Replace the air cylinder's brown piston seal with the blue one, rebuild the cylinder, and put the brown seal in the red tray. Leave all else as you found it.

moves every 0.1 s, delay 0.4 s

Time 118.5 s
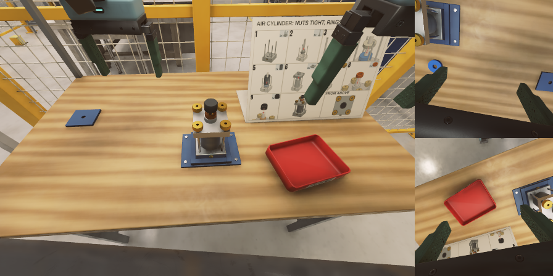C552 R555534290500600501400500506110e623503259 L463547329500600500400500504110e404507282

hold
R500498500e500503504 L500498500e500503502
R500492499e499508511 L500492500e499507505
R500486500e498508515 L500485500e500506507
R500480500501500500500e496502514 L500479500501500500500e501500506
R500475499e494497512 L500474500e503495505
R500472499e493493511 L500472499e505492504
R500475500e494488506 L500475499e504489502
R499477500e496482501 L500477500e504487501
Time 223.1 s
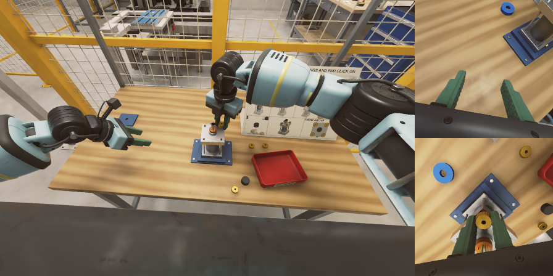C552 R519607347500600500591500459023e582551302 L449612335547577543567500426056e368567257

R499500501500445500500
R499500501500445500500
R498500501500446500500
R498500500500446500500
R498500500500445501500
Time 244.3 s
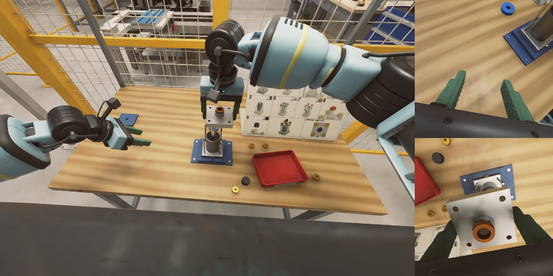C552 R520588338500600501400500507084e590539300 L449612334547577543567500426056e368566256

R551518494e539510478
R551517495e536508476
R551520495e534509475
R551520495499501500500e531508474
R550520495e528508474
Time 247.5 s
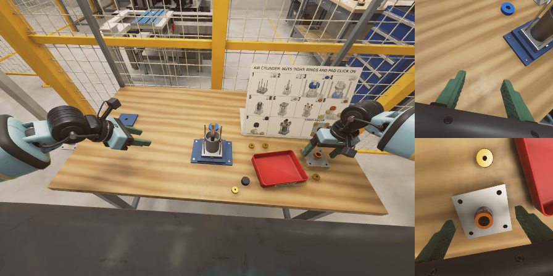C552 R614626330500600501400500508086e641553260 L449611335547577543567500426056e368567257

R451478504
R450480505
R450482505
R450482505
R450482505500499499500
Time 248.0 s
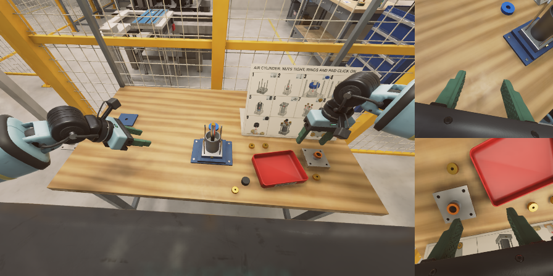C552 R592609332500600501400500508070e635548270 L449611334547577543567500426056e368566256

R450484505e469490527
R450484505e467489525
R449484505
R449485505
R449486505
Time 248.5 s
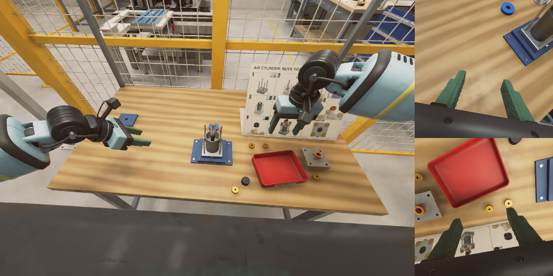C552 R564599334501600500400501507070e620544285 L449611334547577543567500426056e368566256

R449487505
R448489505
R449493505
R454504504
R462517503
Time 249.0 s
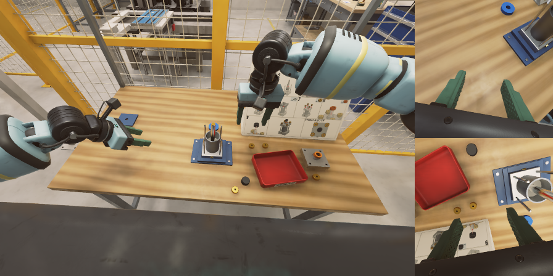C552 R535591337500600500400500507070e598540297 L449612334547577543567500426056e368567256

R478531502
R493541501
R501545500
R501542500
R500532500
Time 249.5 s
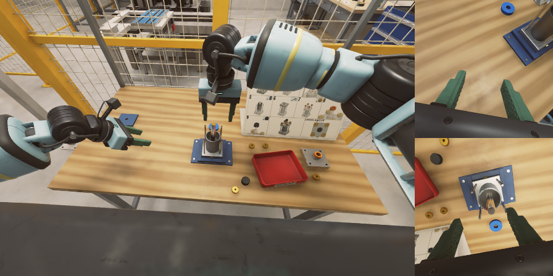C552 R511594339501600500400501507070e578543302 L449612334547577543567500426056e368567257

R500521500
R500510500
hold
hold
R500500500500500500460
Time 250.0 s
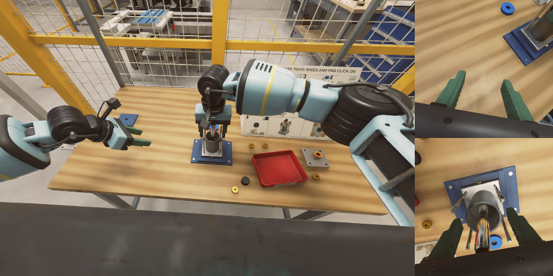C552 R510615339500600500400500507070e577553302 L449612334547577543567500426056e368566256

R500500500500500500460
R501500500500500500460
R500499500500500500490
R500499500500500500490
R500500500500500500490
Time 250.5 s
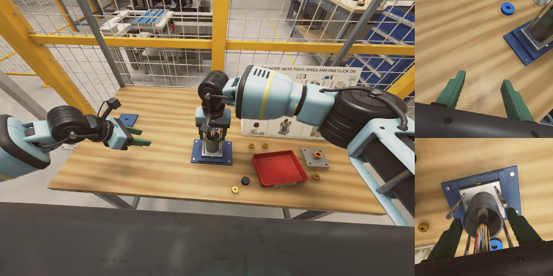C552 R510617339500600500400500507057e577554302 L449612334547577543567500426056e368566256

R500500500
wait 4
R500484500
R500467500
R500457500
R500454500e501473500
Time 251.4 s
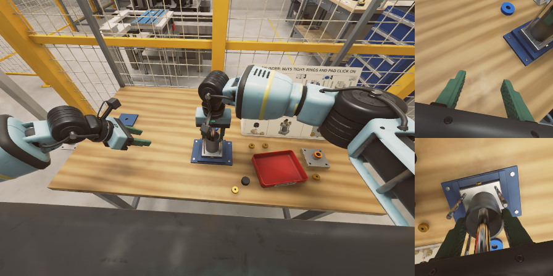C552 R510617339500600500400500507055e577554302 L449612334547577543567500426056e368567256

R500452500
R500452500
R500456500
R500460499
R503472490
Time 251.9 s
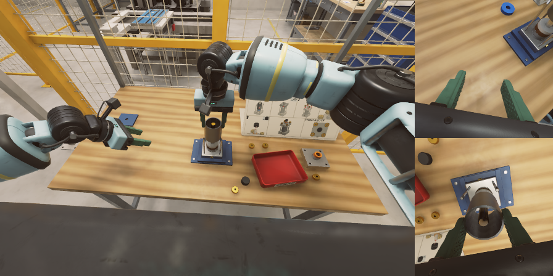C552 R510594339500600500400500507055e578541302 L449612335547577543567500426056e368567257

R507486481
R510507473
R511525468
R511536468
R510537470
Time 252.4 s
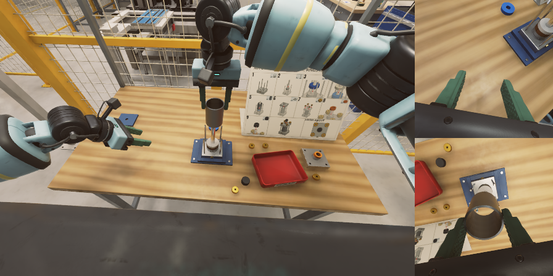C552 R512576335500600500400500507055e580533301 L449612335547577543567500426056e368567257

R510539472
R509540474500501500500
R508542477e513520496
R506543480e510520496
R505544485e506523497
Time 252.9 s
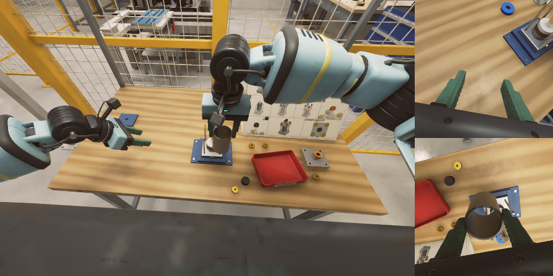C552 R518594318500600501400500507055e592542299 L449612335547577543567500426056e368567257

R503543490e503523497
R501536495e501519498
R500525499
R500514500
hold
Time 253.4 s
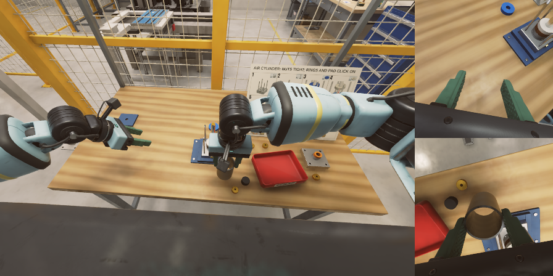C552 R521619309500600500400500507055e597554297 L449612334547577543567500426056e368567256

R500500500
hold
R500500500500500501511
hold
hold
hold
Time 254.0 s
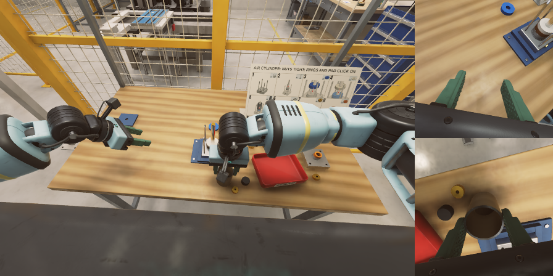C552 R521626308500600501400500507055e596558297 L449611334547577543567500426056e368566256

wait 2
R500485500
R500469501500499499468
R498462506500496499500
R496463511499490500500
R493464520499483500500
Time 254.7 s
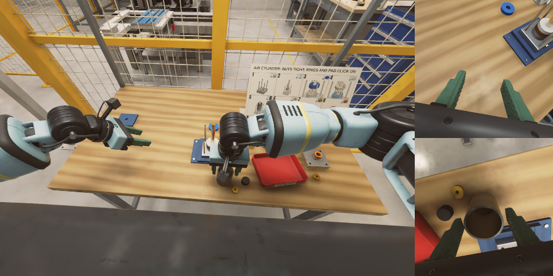C552 R521625308499600501400499507066e597557297 L449612334547577543567500426056e368567256

R491466528500477500500 L502501499
R489469532500472500500 L514504495501500499500
R489471533500470500500 L528508490503500497500
R488473534500471500500 L539511486505500494500
R488477535501474500500 L545511485507500492500
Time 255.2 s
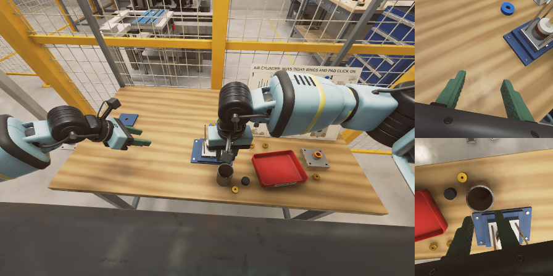C552 R519605315500600500401500488034e593546299 L449612334547577543567500426056e368567257

R489492532501481500500 L547511485508500491500e515530504
R491507527500487500500 L548511487509500490500
R496520516500493500500 L549511489508500490500
R499525505 L548511493508500491500
R500521500 L546510503506500494500
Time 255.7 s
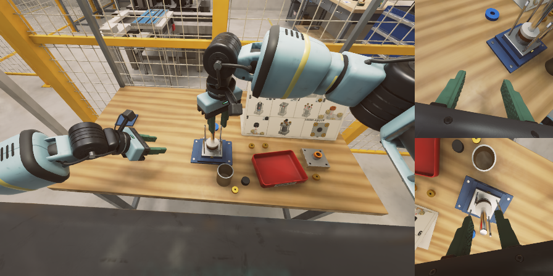C552 R512590334500600500420500440034e581540301 L467617328554568549567500426056e374579259

R500514499501500500466 L542509513504500496500e537529513
R500508500 L535508519e533518517
L527507520e528511517
L520504517e521506515
L513503512
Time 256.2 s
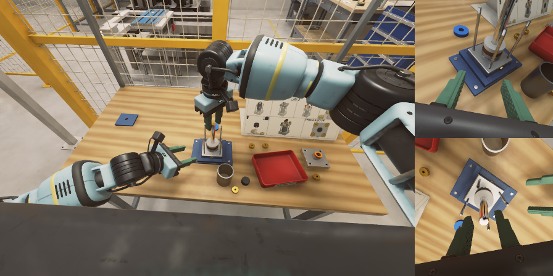C552 R510600339500600500426500433034e578546302 L494623326564552557567500425056e392600262

L506502507
L502501502
hold
hold
L506499506
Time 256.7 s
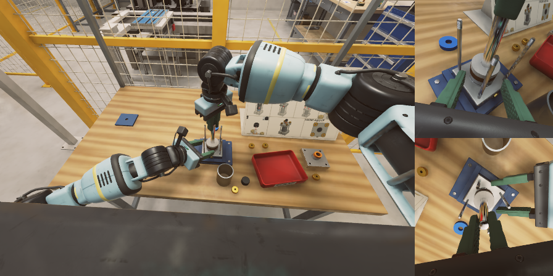C552 R510602339500600500426500433015e578546302 L506626335564551557567500425056e402604269

L511499511500499499500
L513499512
L510500509
L506500505
hold
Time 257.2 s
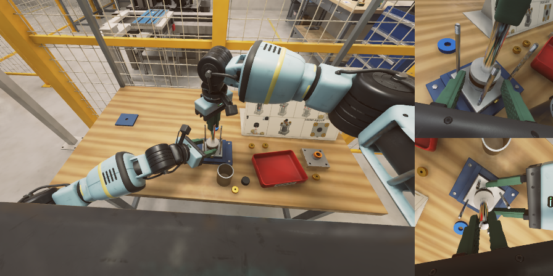C552 R510602339500600500426500433015e578546302 L509626337564550558567500426056e405605270

hold
L499500500500500500460
L500500500500500500460
L500500500500500500460
L500500500500500500490
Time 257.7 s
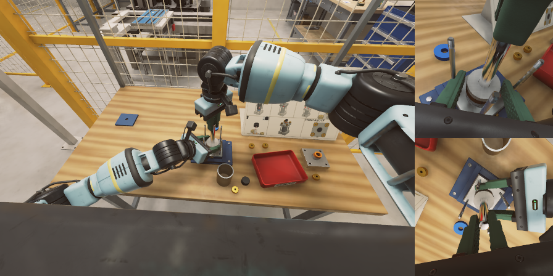C552 R510602339500600500426500433015e578546302 L512626340564550558567500426056e409605272

L500500500500500500490
L500500500500500500490
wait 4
L500496500
L500492500
L500488500
L500491500
L500495500
hold
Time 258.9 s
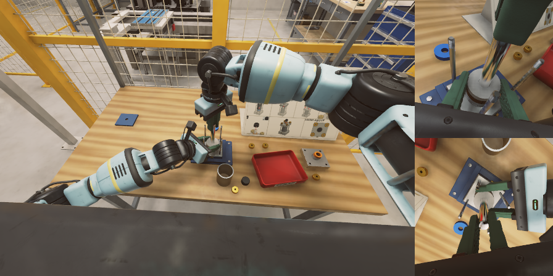C552 R510601339500600500426500433015e578546302 L512625340564550558567500426046e408605273

hold
R500500500500500500519
hold
hold
hold
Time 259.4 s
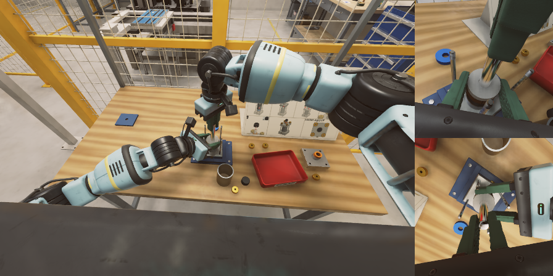C552 R510602339500600500426500433015e578546302 L511621340564550558567500426046e408604274

R500492500
R500477500
R506467498500502500540
R516466494500504500540
R527472488500507500528 L500491500
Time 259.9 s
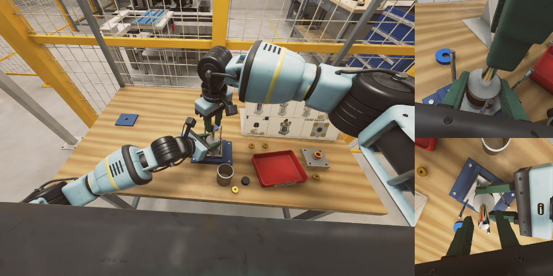C552 R510600339500600500426500433034e578545302 L511622340564550558567500426046e408604273

R538481484500511500500 L501474500e498490511
R543490481500515500500e545492486 L500460500e498484516
R545495481499518500500 L500453500e499482518
R545497480499520500500 L500451499e501481519
R545499480499521500500 L500454499e502481519
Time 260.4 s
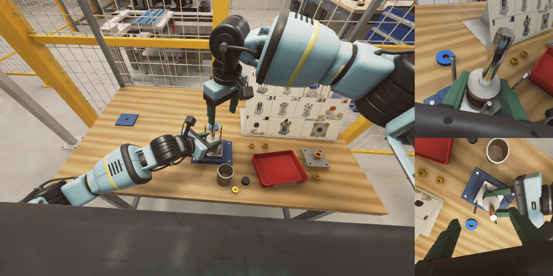C552 R522585334500600501419500442076e590537299 L512616340564550558567500426046e408602276

R545499480499521500500 L498463494501501500500
R545500480499521500500 L494476485500502500500
R545500480500519499500 L491496476500503500500
R545500481500516499500 L489517470500505500500
R540500483499513500500 L488532468500506500500
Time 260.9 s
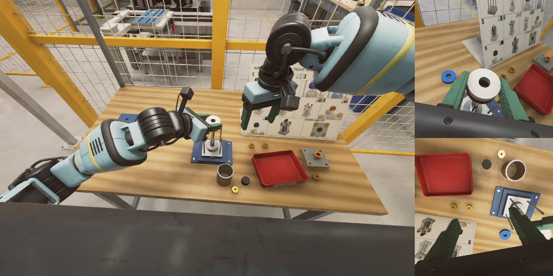C552 R546583324499600501403499476076e615536288 L511592339564550558567500426046e407593285

R531500486499509500500 L489537468500507500500
R520500491500505500500 L490539470500508500500e475505470
R509500496 L490540472500508500500e476502472
L491542475500508500500e480502473
L492544478500507500500e485503475
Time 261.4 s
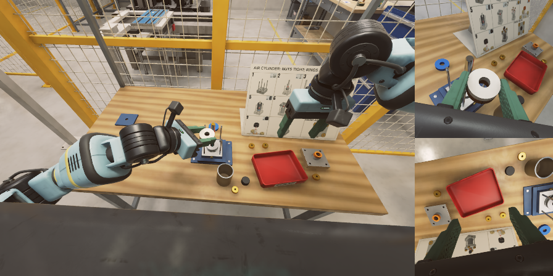C552 R569583314499600501400499504076e633538272 L505601323569550551559500420046e397596273

L493544482500505500500e490504479
L496545487500503500500e497510479
L498541493500502500500e504516479
L499532497e507516482
L500521499e506511488
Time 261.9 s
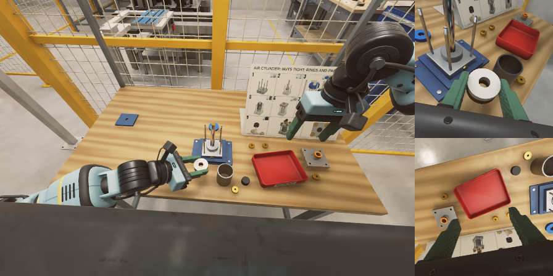C552 R571583313499600501400499506076e635539269 L501625310576550542548500412046e387598259

L500508501e503505495
hold
hold
hold
hold
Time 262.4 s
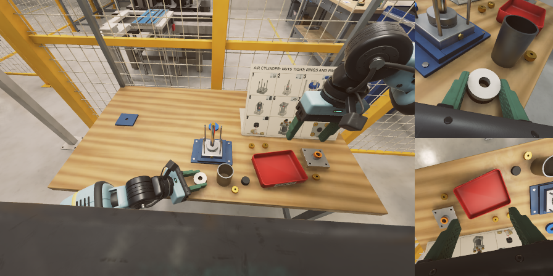C552 R571583313500600501400499506076e635538270 L500639308577550540546500411046e389604252

L499503500500500501514
hold
L500500501500500500500
hold
hold
hold
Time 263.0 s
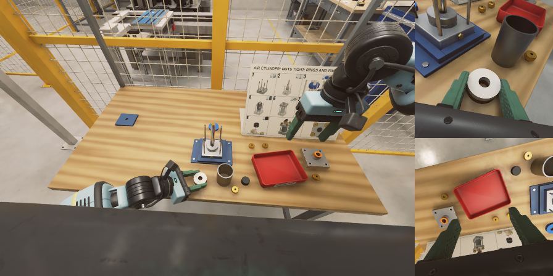C552 R571583313500600501400499506076e635539270 L500639307577550540546500411059e389604251

hold
L501486500
L499472502500500500504
L489468509
L478474518500501500500
L473482528500503500500
L473490535500504500500
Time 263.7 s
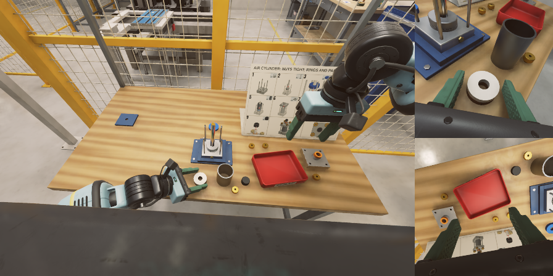C552 R571583313500600501400499506076e635538270 L500633308576550540547500412063e388603253

L477495537500504500500
L482497537500504500500
R500500500 L487499540500504500500
L492501545500505500500e514500520
L499502547499506500500e524512522
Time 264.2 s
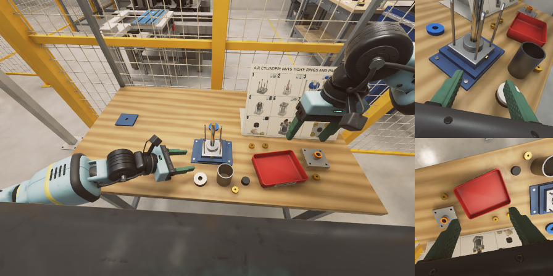C552 R571583313500600501400500506076e635538269 L487625324578550537542500409064e379585262

L507502547500507499500e531514526
L515502545500506500500e537512529
L522503542500505500500e542509531
L529504538501505500500
L534505534501505501500
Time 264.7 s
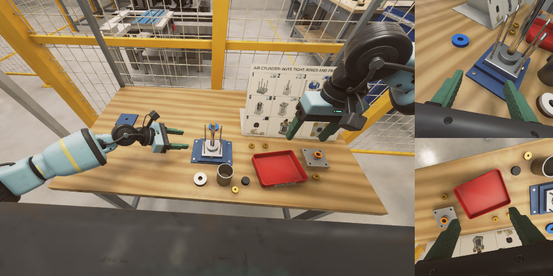C552 R571583313500600501400500506076e635539270 L484625348582550528533500406064e389585275

L538503530500504501500
L542503525500503500500
L539503518500502500500
L533503512500501501500
L520502507
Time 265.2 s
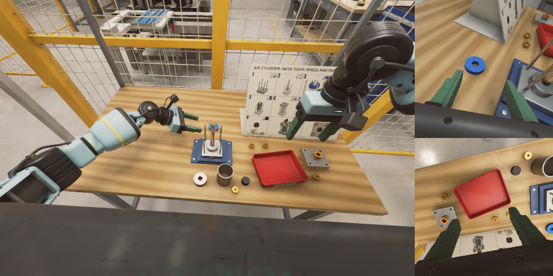C552 R571583313500600501400500506076e635538269 L500627368584550519523500403064e416588292

L508501502
hold
hold
L499503500
L499514500
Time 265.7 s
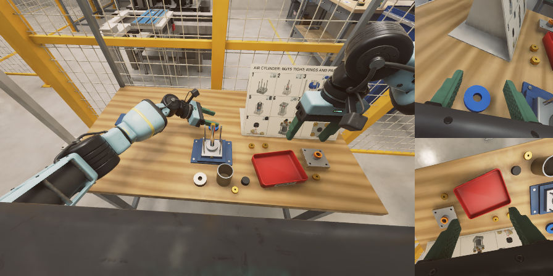C552 R571583313500600501400499506076e635538270 L515628374585550517520500402064e433586298

L498525501
L498527501
L500521500
L501512499
L500504500
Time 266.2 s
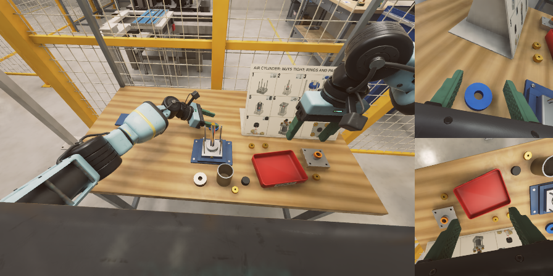C552 R571583313500600501400499506076e635538270 L514633375585550517520500402064e436588297

hold
hold
L500500500500500500497
hold
L500500500500500500497
hold
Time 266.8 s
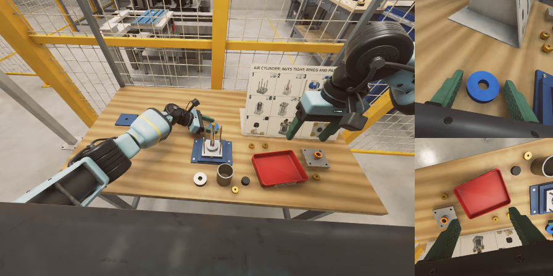C552 R571583313500600501400499506076e635538270 L514639375585550518520500402064e440589297

L500500500500500500497
hold
L500500500500500500497
hold
L500500500500500500497
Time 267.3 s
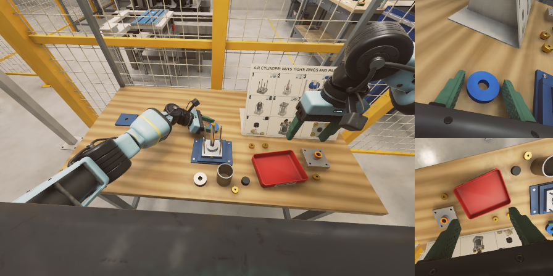C552 R571583313500600501400499506076e635538269 L514639375585550518520500402055e440589297

hold
L500500500500500500497
hold
L500500500500500500497
hold
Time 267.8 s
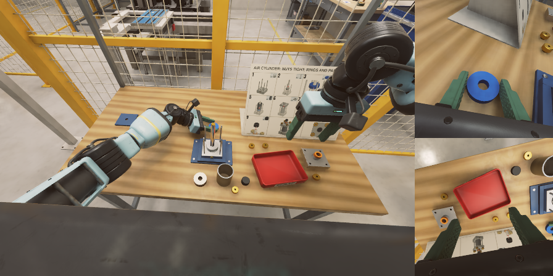C552 R571583313500600501400499506076e635538269 L514639375585550518520500402049e440589297

hold
L500488500
L498475500
L493464497500498500500
L488460493500496500500
L484460488500494500500
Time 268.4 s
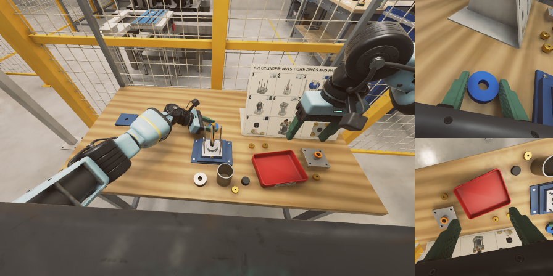C552 R571583313499600501400499506076e635538269 L514637374585550517520500402046e438589297

L482462485500491500500
L483463481500489500500
L487465478500488500500
L490466476499488499500e466481490
L494467474499488499500e476495487
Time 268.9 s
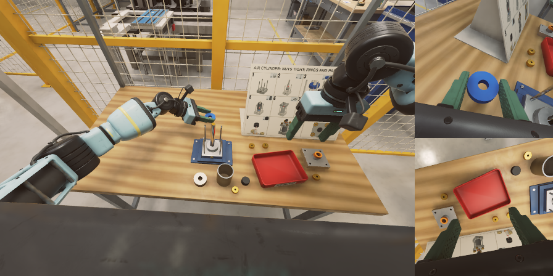C552 R571583313499600501400499506076e635538269 L507617370582551526530500405046e415583295

L497468473499487500500e485508486
L501469470499487500500e493511490
L508468467500487500500
L516477467500488500500
L523496471500491500500
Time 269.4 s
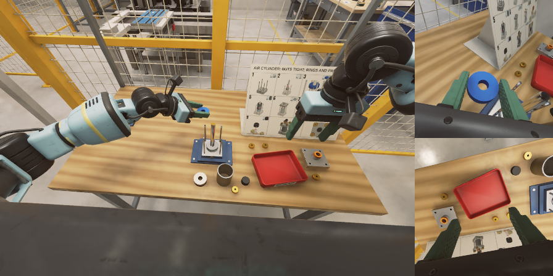C552 R571583313499600501400499506076e635539270 L502598357574551545552500415046e399577289

L522509480500495499500
L512512491
L503509498
L499505500
hold
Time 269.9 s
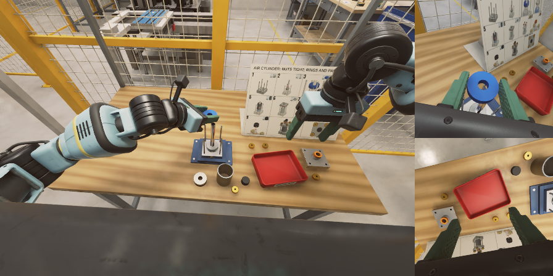C552 R571583313499600501400499506076e635539270 L511591341564550558567500426046e404585288

hold
L501500500
L500501500
L500503500
L500506500
L500511500
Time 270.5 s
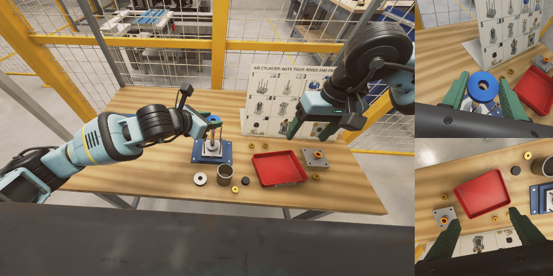C552 R571583313500600501400499506076e635538270 L511593340564550558567500426046e405587287

L500517500
L500524500e499509493
L500530500e499511491
L500535500e500514489
L500538499e501516487
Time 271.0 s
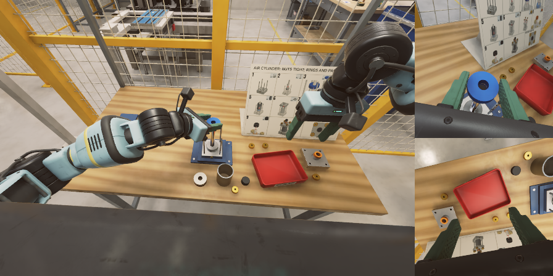C552 R571583313500600501400499506076e635538270 L511598340564550558567500426046e405589286

L500538500e503516487
L500535500e503514488
L500529500e503511491
L500520500e502508494
L500509500e502504497
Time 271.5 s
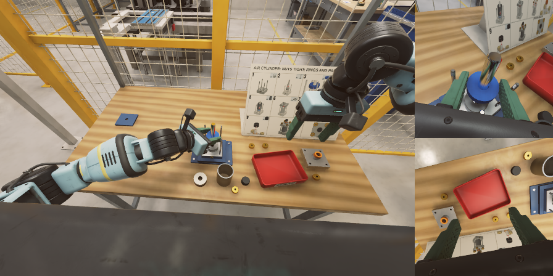C552 R571583313500600501400499506076e635538270 L512617340564550558567500426047e405597279

L500502500500499500500e501501499
hold
hold
L500501499500500501508
hold
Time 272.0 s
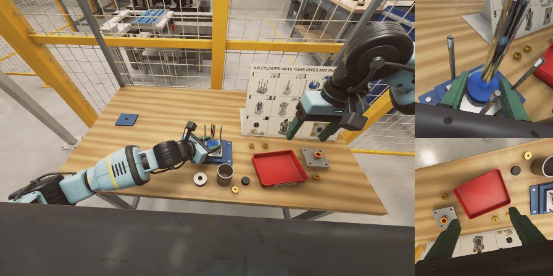C552 R571583313500600501400499506076e635538270 L512626340564550558567500426047e406600277

L500501500499500500500
hold
hold
hold
L490497490
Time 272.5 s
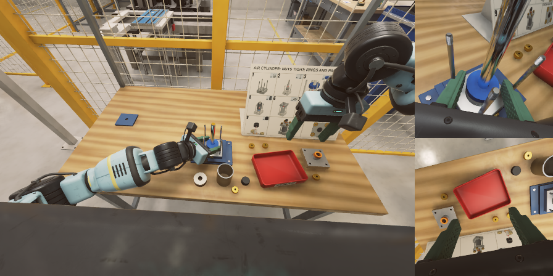C552 R571583313500600501400499506076e635538270 L512626340564550558567500426055e406600277

L479495481
L471494475
L471494472500501500507
L479498469500504500500e476500472
L489502466500507500500e483506470
L498507463500511500500e487504477
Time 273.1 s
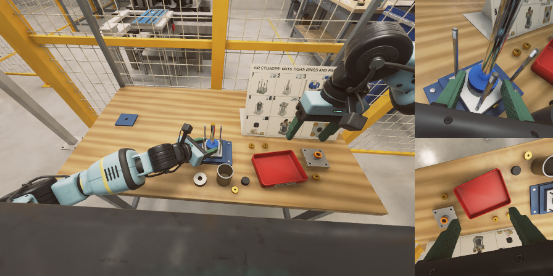C552 R571583313499600501400499506076e635538269 L505625334564550558567500426055e398599271

L505509463500514500500e490500485
L507509469500513500500e494500490
L506506478500509500500e496499495
L503504488500505500500e498498498
hold
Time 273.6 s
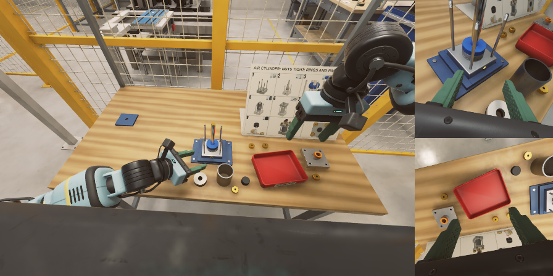C552 R571583313499600501400499506076e635538270 L498625316571551549557500418062e388599258

hold
hold
L500510500
L500520500e504509492
L500521500e506512490
